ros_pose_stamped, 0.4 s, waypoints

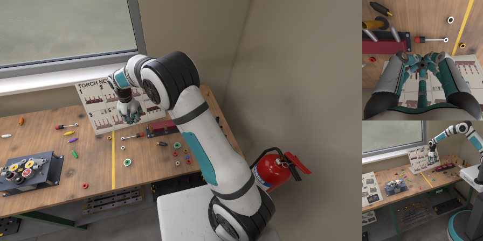R 603 287 990, 0 0 -100, 80 61 0, 19, tips 0 -18 146, 17 -6 146, 10 14 146, -11 14 146, -17 -6 146. Base. Camera 16 168 1694, 59 -14 -80, -23 -97 0
pose: {position: {x: 0.6028, y: 0.2869, z: 0.9895}, orientation: {x: -0.444, y: -0.896, z: -0.001, w: 0.002}}
gripper: {position: 0.0194}
thumb: {thumb_x: 0.0000, thumb_y: -0.0178, thumb_z: 0.1459}
index: {index_x: 0.0167, index_y: -0.0055, index_z: 0.1459}
middle: {middle_x: 0.0102, middle_y: 0.0139, middle_z: 0.1460}
ring: {ring_x: -0.0109, ring_y: 0.0144, ring_z: 0.1458}
little: {little_x: -0.0169, little_y: -0.0057, little_z: 0.1462}
base: {forward: 0.0000, left: 0.0000, turn_left: 0.000}

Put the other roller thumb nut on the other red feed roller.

pose: {position: {x: 0.6023, y: 0.2876, z: 0.9896}, orientation: {x: -0.444, y: -0.896, z: 0.000, w: 0.002}}
gripper: {position: 0.0046}
thumb: {thumb_x: 0.0000, thumb_y: -0.0110, thumb_z: 0.1421}
index: {index_x: 0.0058, index_y: -0.0027, index_z: 0.1400}
middle: {middle_x: 0.0033, middle_y: 0.0049, middle_z: 0.1396}
ring: {ring_x: -0.0052, ring_y: 0.0057, ring_z: 0.1405}
little: {little_x: -0.0050, little_y: -0.0017, little_z: 0.1397}
base: {forward: -0.0136, left: 0.0590, turn_left: 0.000}
